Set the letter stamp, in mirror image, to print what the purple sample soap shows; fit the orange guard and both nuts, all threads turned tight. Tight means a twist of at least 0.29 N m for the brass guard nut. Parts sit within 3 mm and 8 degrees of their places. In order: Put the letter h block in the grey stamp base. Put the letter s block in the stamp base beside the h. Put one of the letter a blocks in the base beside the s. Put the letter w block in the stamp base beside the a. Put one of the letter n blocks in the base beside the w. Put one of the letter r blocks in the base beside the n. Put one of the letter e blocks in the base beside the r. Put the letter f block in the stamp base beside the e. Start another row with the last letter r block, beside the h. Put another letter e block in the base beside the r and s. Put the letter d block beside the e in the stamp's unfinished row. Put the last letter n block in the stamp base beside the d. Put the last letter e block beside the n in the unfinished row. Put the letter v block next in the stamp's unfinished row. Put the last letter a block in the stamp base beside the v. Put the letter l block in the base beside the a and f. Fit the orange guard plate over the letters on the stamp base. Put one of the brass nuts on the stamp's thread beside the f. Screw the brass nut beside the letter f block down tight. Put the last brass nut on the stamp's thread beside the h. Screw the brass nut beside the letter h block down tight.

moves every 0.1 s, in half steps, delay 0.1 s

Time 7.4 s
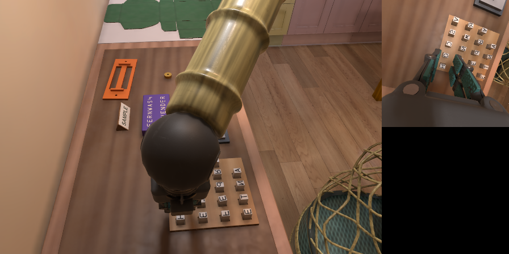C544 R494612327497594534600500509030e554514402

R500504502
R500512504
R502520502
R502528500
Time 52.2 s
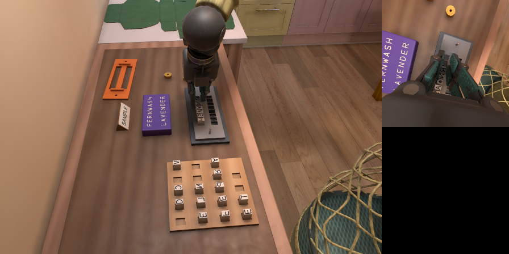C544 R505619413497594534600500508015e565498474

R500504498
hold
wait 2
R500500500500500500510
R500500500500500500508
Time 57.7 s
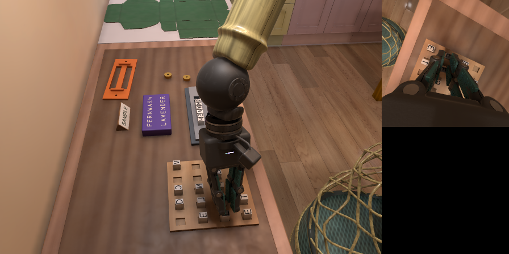C544 R516621331507594465402499478015e567484417

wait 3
R500494500
R500484500
R500466500
R500454504500496500500
R500456516500482500500e505488536
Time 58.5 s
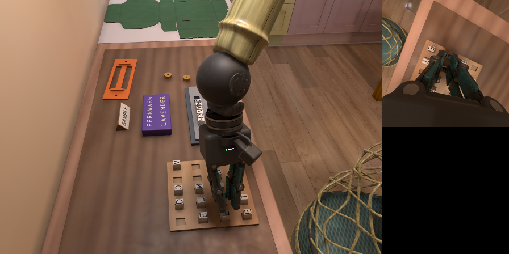C544 R516616331507594465403499478015e570480419

R500466534500464500500e491504558
R497482562500436498500e473528580
R497494586500412498500e463548591
R495500604500398500500e463556591
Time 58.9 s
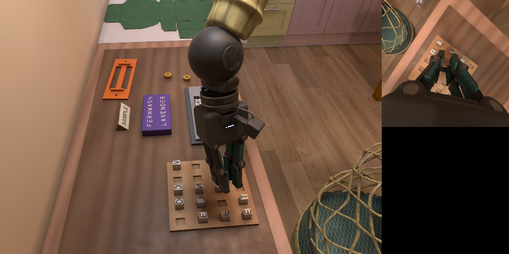C544 R516610341518594470417499445015e566485434

R492502612502390500500e469554580
R490500614502386500500e475546564
R488502616502386500500e485534550
R486500616502386500500e493524544
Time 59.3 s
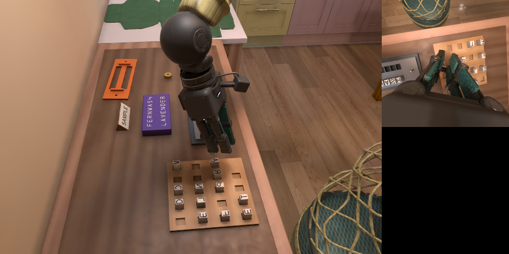C544 R514610365533594492482498402015e561494450

R484500616504384500500e499516544
R482500616504384500500e505508546
R480500614502386500500e513498552
R476500612502386500500e519494560
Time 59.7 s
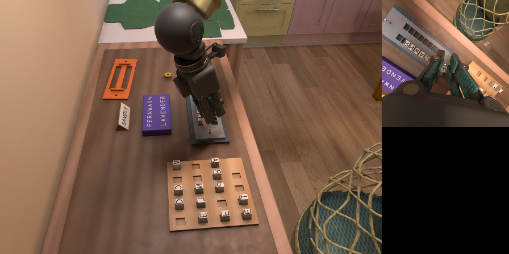C544 R511610387529594517553499415015e561497458

R477500608502388502500e525492570
R479500594502400502500e529494570
R481500578502416500500e529494564
R487508550502442500500e517500544
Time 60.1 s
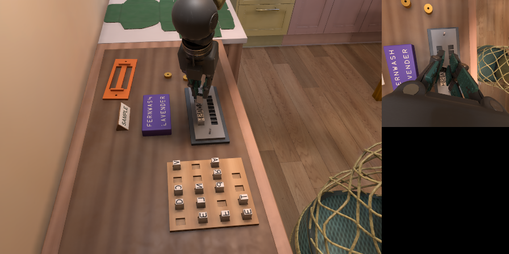C544 R507610409507594532598500479015e566496473

R494516526500468500500
R498526510
R498528502
R500522500
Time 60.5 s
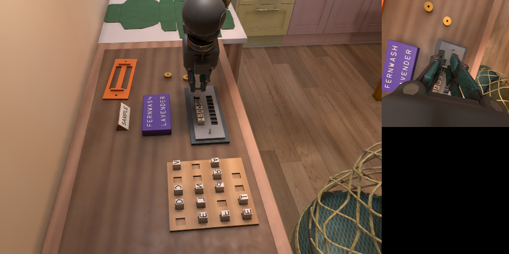C544 R505614417498594533600500508015e567497479

hold
R502502500
hold
hold
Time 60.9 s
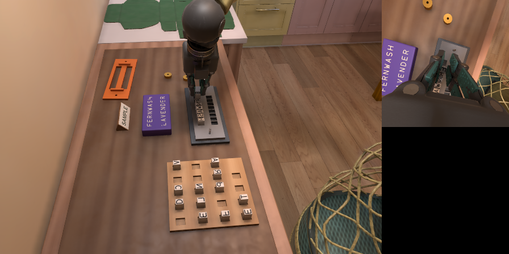C544 R505617417498594533600500508015e567498479

hold
R500502498
R498506498500498502500
R498508498
R500510498
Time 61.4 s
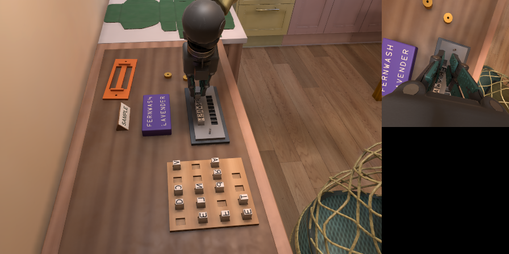C544 R505617417497594533600500508015e567498479

R500510500
R500510498
R500506498e496508502
Re498508502
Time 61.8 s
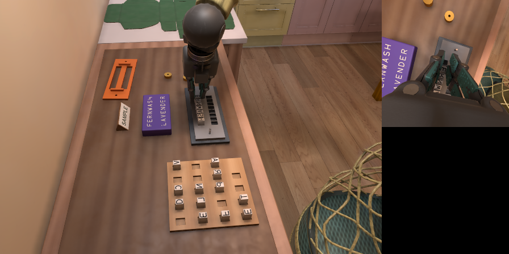C544 R504620417497594533600501508015e566499478

R500502498500500500500
hold
hold
R500500500
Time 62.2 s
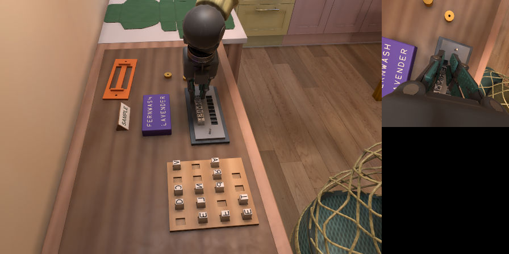C544 R504620417497594534600501508015e566500478

hold
hold
hold
R500500498500500500510
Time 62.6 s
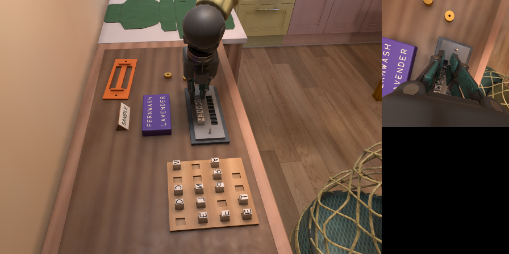C544 R504620417497594533600501508015e566500478

R500500498500500500508
hold
hold
hold
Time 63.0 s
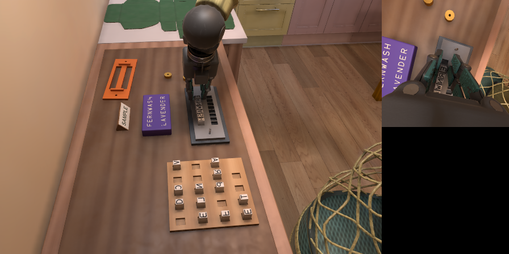C544 R504620417497594533600501508023e566500478

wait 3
R500498500
R500494500
R502486500
R502472500
R502466494500506500507
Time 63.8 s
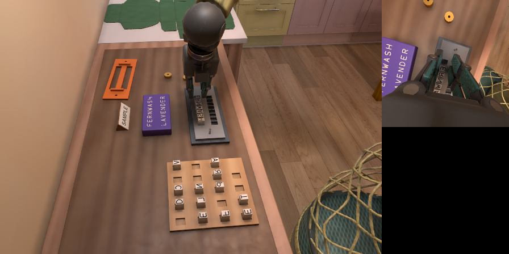C544 R505618417497594533600501508023e566499478

R504474482500518500500
R508486464500536500500e488500470
R515494438500562498500e477508450
R521500414500586498500e469510430
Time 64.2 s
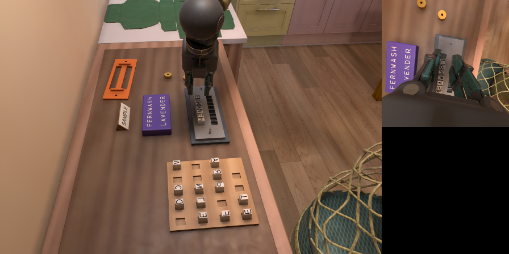C544 R506613409506594533598500481030e565497472

R522500394500600500500e469508422
R524500386500608500500e473508426
R524500384500612500500e481506436
R522500382498612500500e487504444
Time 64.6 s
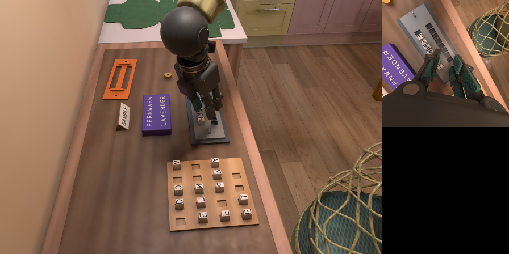C544 R511613386528594519556500417030e560498456

R520500380498612500500e493496450
R516500380498612500500e499488454
R514500380498614500500e507478452
R512500380498614500500e515468446
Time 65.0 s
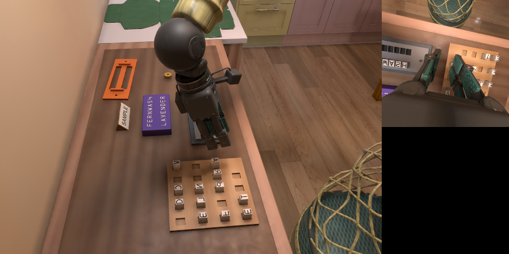C544 R515613360533594492476500403030e559495444

R510500382498612500500e521458436
R506498384498612502500e531448422
R504500390498610502500e541442407
R503502402498598502500e545446397
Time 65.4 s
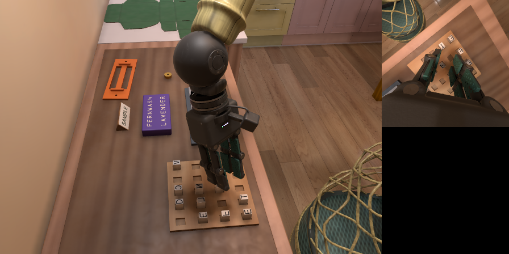C544 R516613334517594470412500452030e566485426

R503506426498576502500e541460407
R501510452498552502500e529478430
R498514478500526502500e513494462
R498514494500510502500e500502486
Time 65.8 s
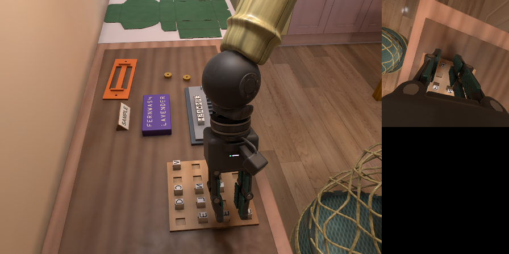C544 R517615323503594466400500491030e572480411

Re498504496
hold
R502500500
hold
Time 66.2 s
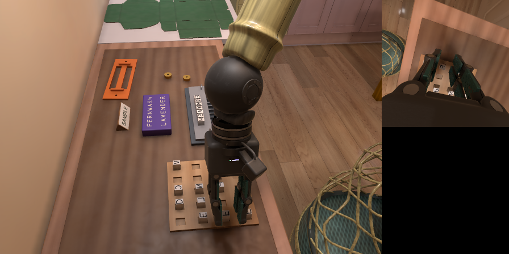C544 R517616323502594465400499492030e572480410

hold
hold
R500502498
R500508498
R500518498500500498500
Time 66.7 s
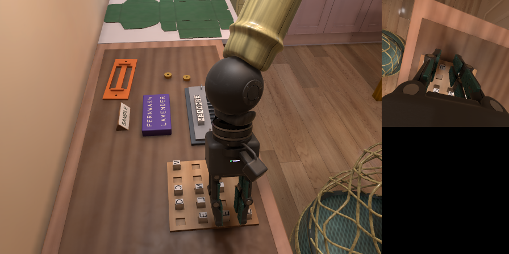C544 R517616323502594465400499492030e572480410

R500524500
R500520500
R500512500
R500506500
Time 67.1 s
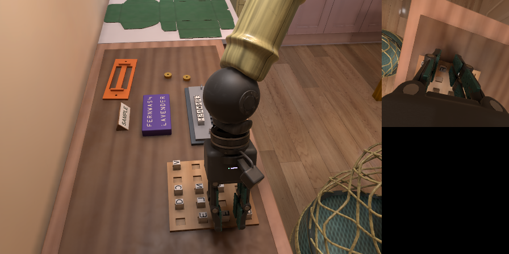C544 R517621322503594465400500492030e570483409

R500502500498500500480
hold
R500500502500500500500
hold
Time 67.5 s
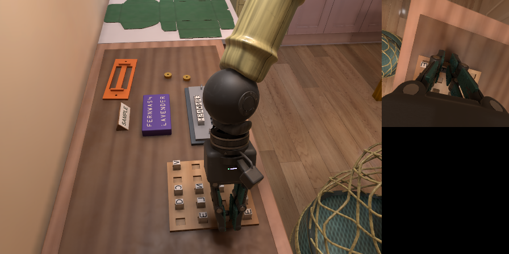C544 R517621322503593465400500492015e569484410

hold
hold
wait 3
R500494498
R500484500
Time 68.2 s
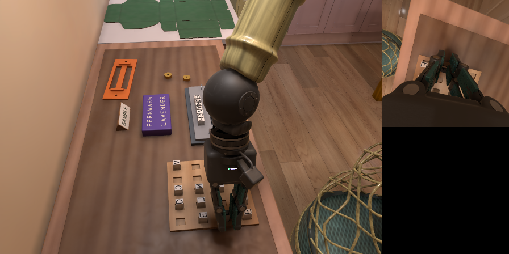C544 R517621322503594465400500492015e569484410

R500466500
R502454504500496500500
R502454518500482500500
R500466534500464500500
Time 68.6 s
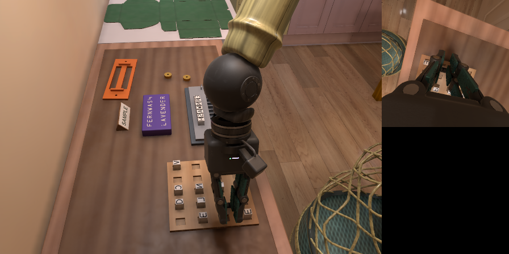C544 R517614323504594465401500489015e572480411

R495482564500440500500
R497494588500418500500e454548611
R497500606500402498500
R494502616500394498500
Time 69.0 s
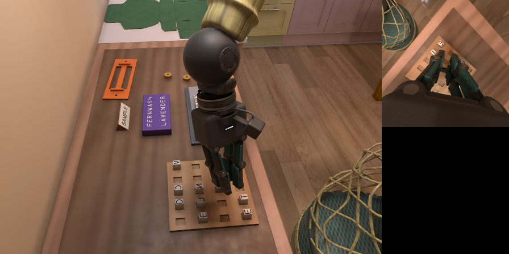C544 R516610341521594473423499436015e564487434

R492500616500392500500
R492500618500392500500e479542566
R488500620502392500500e487534558
R486502620502392500500e493524550
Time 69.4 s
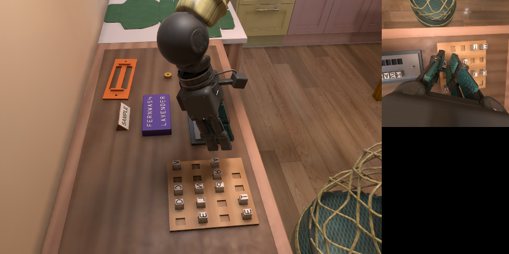C544 R514610367534594495492498400015e560496451

R484500618502392500500e501514548
R482498618502392502500e507506550
R480500620502392502500e513500554
R478500618502392502500e519494560
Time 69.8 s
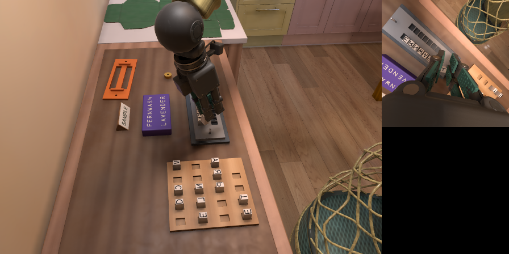C544 R511610389528594518558498419015e561498459

R478500612502394500500e525492568
R479498606502398500500e531494574
R481498590502412502500e533494570
R485502568502432502500e527498560
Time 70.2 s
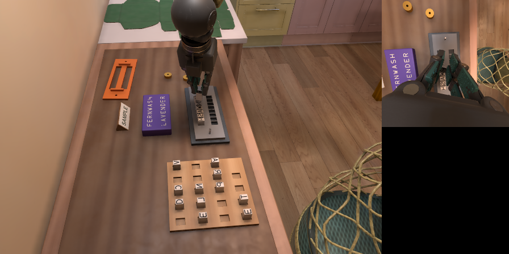C544 R506610415504594533599500488015e568497478

R491512538502458500500
R496522516500480500500
R498528504
R500524500
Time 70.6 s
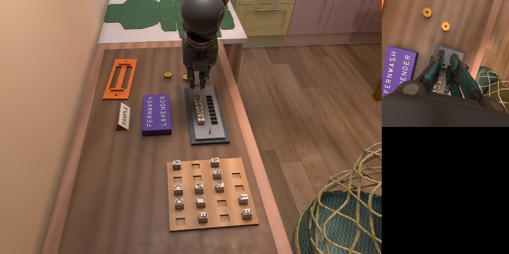C544 R504615421497594533600500508015e569499483

R500516500
hold
hold
hold
hold
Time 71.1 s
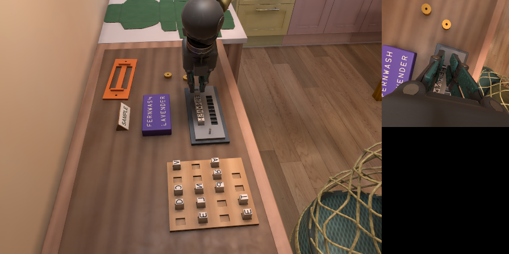C544 R504617421497594533600500508015e568500483

hold
R500504500
R500508500500498500500
R500510500
R500510500
R500510500
